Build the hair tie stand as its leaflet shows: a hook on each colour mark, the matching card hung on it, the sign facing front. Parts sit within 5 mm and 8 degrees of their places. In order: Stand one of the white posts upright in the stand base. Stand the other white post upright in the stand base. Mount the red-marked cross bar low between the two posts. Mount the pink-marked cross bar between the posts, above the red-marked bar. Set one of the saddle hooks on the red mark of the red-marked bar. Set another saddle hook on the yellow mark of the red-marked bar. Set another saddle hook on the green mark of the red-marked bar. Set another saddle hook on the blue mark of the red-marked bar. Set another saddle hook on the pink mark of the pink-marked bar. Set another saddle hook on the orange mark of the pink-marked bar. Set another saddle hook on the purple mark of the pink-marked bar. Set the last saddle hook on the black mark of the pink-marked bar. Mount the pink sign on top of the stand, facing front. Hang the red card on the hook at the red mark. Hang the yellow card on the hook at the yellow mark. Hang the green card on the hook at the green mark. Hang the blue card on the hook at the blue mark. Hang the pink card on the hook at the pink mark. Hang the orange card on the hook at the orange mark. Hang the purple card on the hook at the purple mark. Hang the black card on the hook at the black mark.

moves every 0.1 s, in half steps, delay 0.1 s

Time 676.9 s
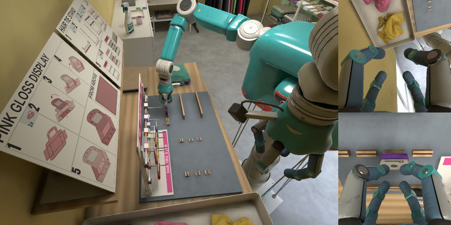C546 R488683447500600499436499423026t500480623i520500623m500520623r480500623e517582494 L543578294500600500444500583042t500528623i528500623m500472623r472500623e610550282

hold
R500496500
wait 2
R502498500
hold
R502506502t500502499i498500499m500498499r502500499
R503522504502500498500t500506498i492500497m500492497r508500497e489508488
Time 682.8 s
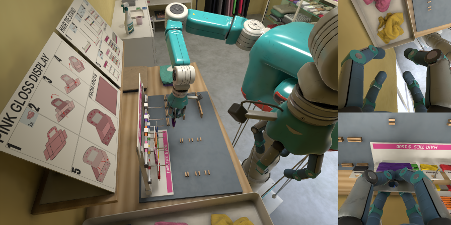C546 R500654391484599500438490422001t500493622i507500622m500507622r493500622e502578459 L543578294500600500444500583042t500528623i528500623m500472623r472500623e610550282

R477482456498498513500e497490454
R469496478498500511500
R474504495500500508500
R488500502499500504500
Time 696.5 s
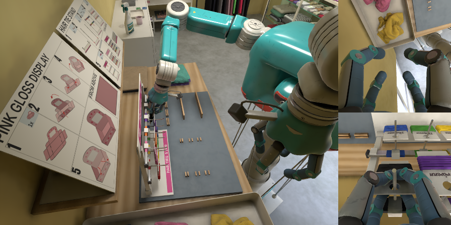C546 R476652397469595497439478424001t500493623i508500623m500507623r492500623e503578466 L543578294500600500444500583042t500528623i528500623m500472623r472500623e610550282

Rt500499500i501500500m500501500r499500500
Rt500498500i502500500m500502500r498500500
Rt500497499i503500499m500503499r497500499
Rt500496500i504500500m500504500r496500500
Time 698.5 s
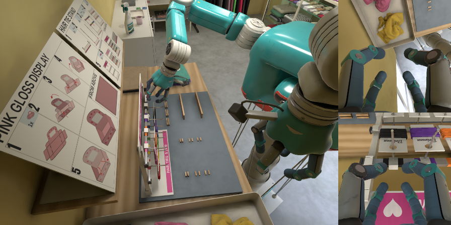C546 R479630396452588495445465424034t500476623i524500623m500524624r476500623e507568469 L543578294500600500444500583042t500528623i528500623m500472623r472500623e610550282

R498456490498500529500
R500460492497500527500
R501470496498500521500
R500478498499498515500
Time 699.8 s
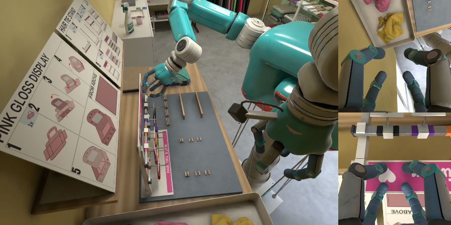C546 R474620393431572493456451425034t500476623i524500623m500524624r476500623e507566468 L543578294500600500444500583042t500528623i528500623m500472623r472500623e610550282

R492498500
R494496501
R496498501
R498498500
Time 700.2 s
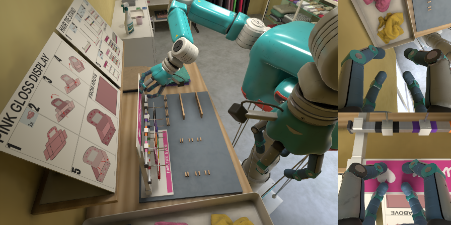C546 R472620393431572493456451425034t500476623i524500623m500524623r476500623e507566467 L543578294500600500444500583042t500528623i528500623m500472623r472500623e610550282

R498498500
R500496502
hold
hold
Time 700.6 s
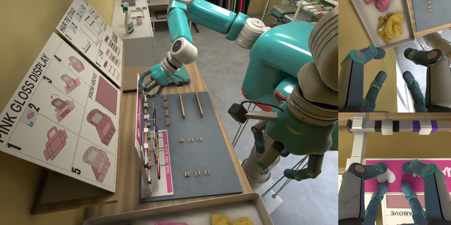C546 R471620393431572493456451425034t500476623i524500623m500523623r476500623e507566467 L543578294500600500444500583042t500528623i528500623m500472623r472500623e610550282

R504496501
hold
R504498501
R506498501
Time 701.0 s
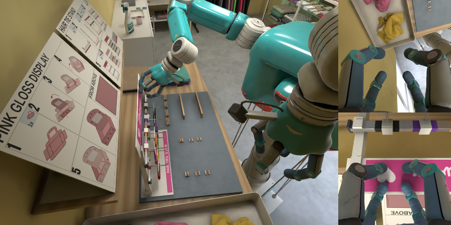C546 R472620393431572493456451425034t500476623i524500623m500523623r476500623e507566467 L543578294500600500444500583042t500528623i528500623m500472623r472500623e610550282

R511498502
R523496503
R540496506500500498500
R557504511500500490500
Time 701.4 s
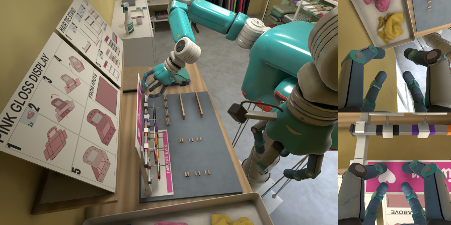C546 R475620393432572493456451425034t500476623i524500623m500523623r476500623e507566468 L543578294500600500444500583042t500528623i528500623m500472623r472500623e610550282

R567514517502500481500e506490509
R563522520503500473500e507492513
R555528521503500467500e506498517
R551534522503500463500
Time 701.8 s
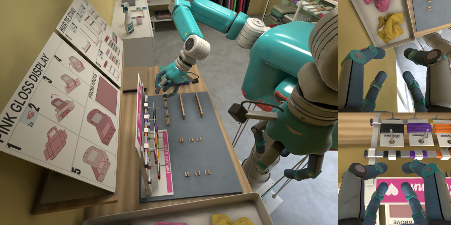C546 R489624397444582494449459424034t500476623i524500623m500523623r476500623e508565469 L543578294500600500444500583042t500528623i528500623m500472623r472500623e610550282

R553534522503498463500
R553532522503500465500
R551532520503500465500
R549532521503500467500
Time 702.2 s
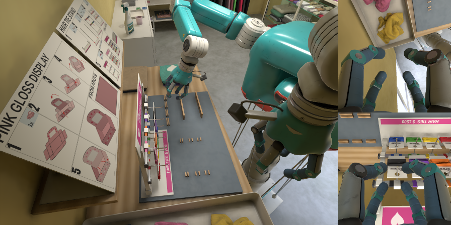C546 R501632401468595496440476423034t500476623i524500623m500523623r476500623e509566473 L543578294500600500444500583042t500528623i528500623m500472623r472500623e610550282

R545530519504500469500
R536522515503500475500
R524514509501500484500
R513506505
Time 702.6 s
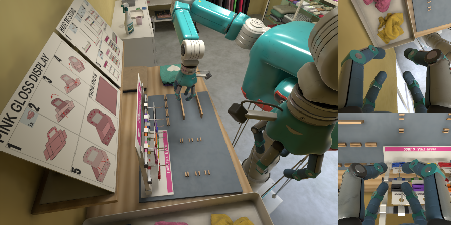C546 R510638405488599498437491423034t500476623i524500623m500523623r476500623e509568476 L543578294500600500444500583042t500528623i528500623m500472623r472500623e610550282

hold
hold
hold
R494498483500498502500t500497500i503500500m500503500r497500500
R486498460499498506500
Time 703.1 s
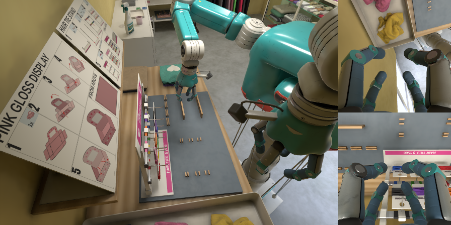C546 R511639405490599498437492423034t500476623i524500623m500523623r476500623e509569476 L543578294500600500444500583042t500528623i528500623m500472623r472500623e610550282

R476498433498498511500e476500433
R470498414498498513500e474500413
R466496405499498515500
R464492403497498515500
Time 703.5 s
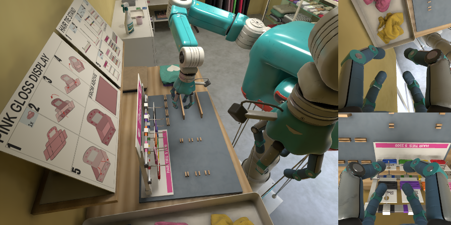C546 R505640392484599497439488422040t500473623i526500623m500526623r473500623e504569463 L543578294500600500444500583042t500528623i528500623m500472623r472500623e610550282

R464490405497498515500
R462488404497498515500
R462488404497498515500
R462490406497498517500e507502415
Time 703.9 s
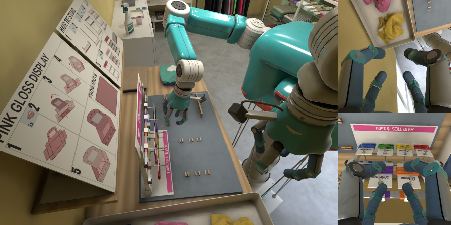C546 R497638371473596495442480421040t500473623i527500623m500526623r473500623e502571443 L543578294500600500444500583042t500528623i528500623m500472623r472500623e610550282

R465502411498498519500e511506416
R471512420497496517500
R479516439499496515500
R486514460498498511500
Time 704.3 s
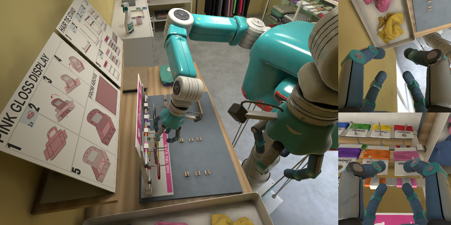C546 R489639351462592494446472421040t500473623i527500623m500526623r473500623e504573425 L543578294500600500444500583042t500528623i528500623m500472623r472500623e610550282

R494508481497500507500
hold
hold
hold
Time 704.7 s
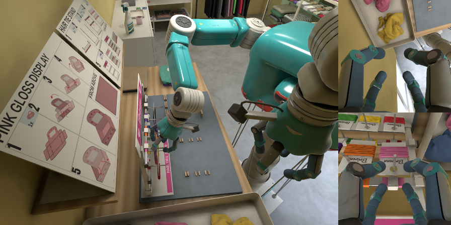C546 R486641345457590493448469421040t500473623i527500623m500526623r473500623e505575419 L543578294500600500444500583042t500528623i528500623m500472623r472500623e610550282

R490502502
R480506500502500500500
R484512501
R496518501
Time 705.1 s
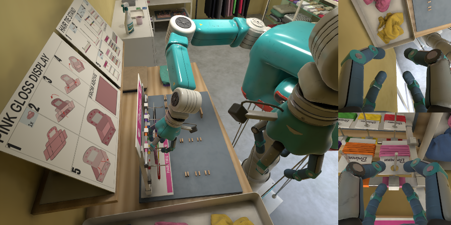C546 R484642345458590493448469420040t500473623i527500623m500526623r473500623e505576419 L543578294500600500444500583042t500528623i528500623m500472623r472500623e610550282

R502520502
R502520502
R502520502
R502520500
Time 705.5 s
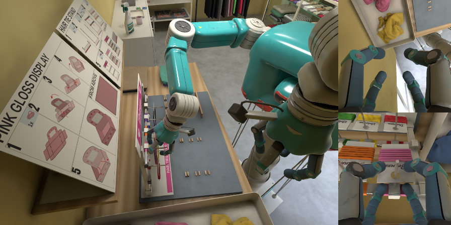C546 R483647345458590493448470420040t500473623i527500623m500526623r473500623e505579418 L543578294500600500444500583042t500528623i528500623m500472623r472500623e610550282

R502516500
R502512502
R502506502
hold
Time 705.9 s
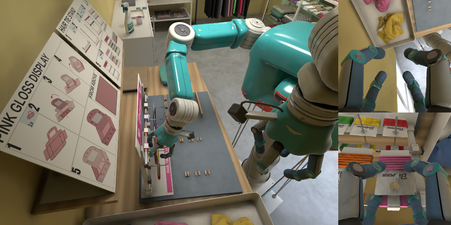C546 R483651345458590493448470420040t500473623i527500623m500526623r473500623e505582418 L543578294500600500444500583042t500528623i528500623m500472623r472500623e610550282

hold
hold
Rt500506500i496500500m500494500r505500500
hold
Rt500506500i496500500m500494500
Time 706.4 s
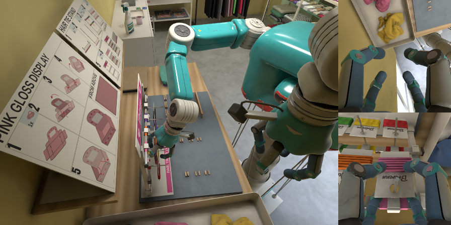C546 R483652345458590493448470420035t500476623i525500623m500524624r475500623e505582418 L543578294500600500444500583042t500528623i528500623m500472623r472500623e610550282

Rt500506499i496500500m500494499r505500500
Rt500505499i496500500m500494499r505500500
R500498502t500505500i496500500m500494500r505500500
Rt500504500i496500500m500495500r505500500
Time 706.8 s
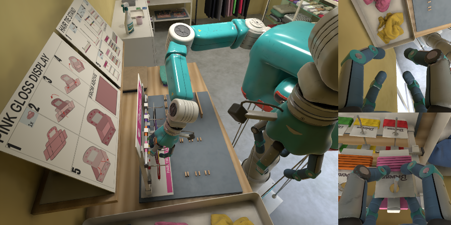C546 R483652345458590493448470420021t500483623i520500623m500517623r481500623e505582418 L543578294500600500444500583042t500528623i528500623m500472623r472500623e610550282

Rt500504500i496500500m500495500r505500500
Rt500504500i496500500m500495500r505500500
Rt500504500i496500500m500495500r505500500
Rt500504500i495500500m500495500r505500500
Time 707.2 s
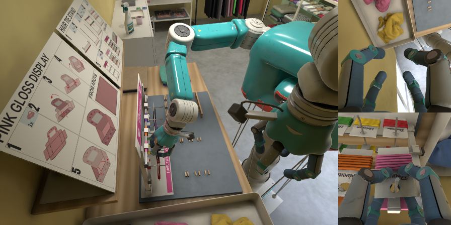C546 R483652345458590493448470420010t500488623i516500623m500512623r486500623e505582418 L543578294500600500444500583042t500528623i528500623m500472623r472500623e610550282

Rt500504500i495500500m500494500r506500500
Rt500504500i495500500m500494499r506500499
Rt500499500i495500500m500499499r501500499
Rt500503498i496500498m500494497r505500497
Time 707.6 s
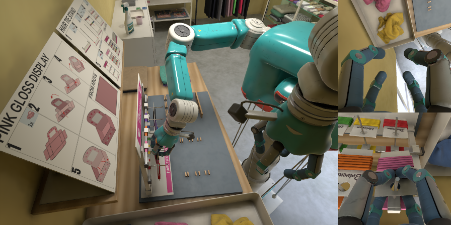C546 R483652345458590493448470420004t500491624i512500624m500508624r490500624e505582418 L543578294500600500444500583042t500528623i528500623m500472623r472500623e610550282

Rt500507496i491500495m500488494r512500494
Rt500511494i486500491m500483490r517500491
Rt500511493i486500491m500482489r516500490
Rr515500491
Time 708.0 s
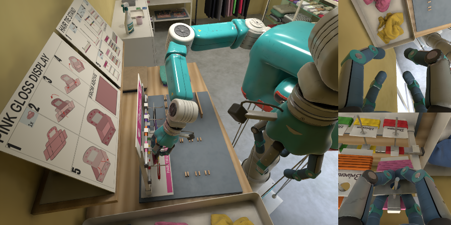C546 R483652345458590493448470420001t500492622i509500622m500507623r492500623e505582418 L543578294500600500444500583042t500528623i528500623m500472623r472500623e610550282

Rt500510494m500483489
hold
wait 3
R502496502500500498500
R502494502499502496500
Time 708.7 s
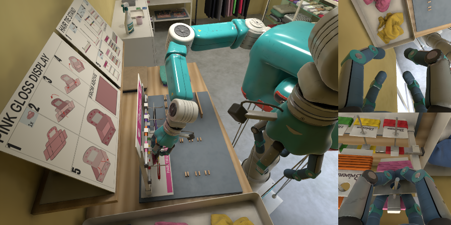C546 R483652345458590493448470420000t500493622i509500622m500506623r493500623e505582418 L543578294500600500444500583042t500528623i528500623m500472623r472500623e610550282

hold
R502496502497502496500
R502496502497502496500
R502496502499502496500
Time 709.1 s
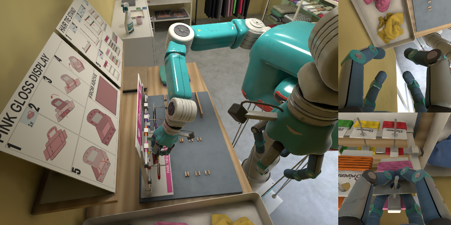C546 R483651345460592493446470422000t500493622i509500622m500506623r493500623e504582418 L543578294500600500444500583042t500528623i528500623m500472623r472500623e610550282

R500496502499502496500
R502496502499502496500
R502494502499504496500
hold
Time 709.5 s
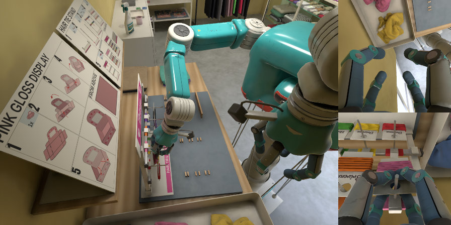C546 R483651345463593493444472423000t500493622i509500622m500506623r493500623e504582419 L543578294500600500444500583042t500528623i528500623m500472623r472500623e610550282

R502496500499502496500
R502496500499502496500
R502496502497502496500
R502496502497502496500
